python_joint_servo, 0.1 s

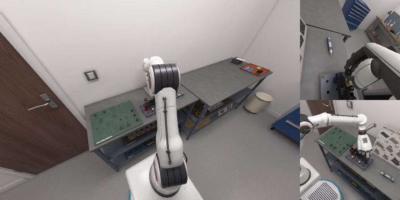R joints 19 30 84 -65 96 89, 569 -319 157, 1 0 -100, -60 -80 0, 15, tips 11 48 175, 35 82 177, 8 87 178, -14 59 81, -31 59 73. Torso joints 525. Base. Head -28 45. Camera 15 117 745, 63 -34 -70, -47 -88 0
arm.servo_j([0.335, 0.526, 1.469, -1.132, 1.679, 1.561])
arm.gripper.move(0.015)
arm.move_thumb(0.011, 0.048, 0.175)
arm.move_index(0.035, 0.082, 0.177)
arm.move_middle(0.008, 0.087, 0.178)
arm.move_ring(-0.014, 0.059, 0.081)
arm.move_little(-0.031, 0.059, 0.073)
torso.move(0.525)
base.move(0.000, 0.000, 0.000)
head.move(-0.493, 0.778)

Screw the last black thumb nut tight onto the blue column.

arm.servo_j([0.364, 0.680, 1.225, -1.182, 2.047, 1.616])
arm.gripper.move(0.001)
arm.move_thumb(0.030, 0.079, 0.164)
arm.move_index(0.031, 0.069, 0.172)
arm.move_middle(0.008, 0.071, 0.171)
arm.move_ring(-0.015, 0.061, 0.079)
arm.move_little(-0.030, 0.059, 0.073)
head.move(-0.492, 0.778)
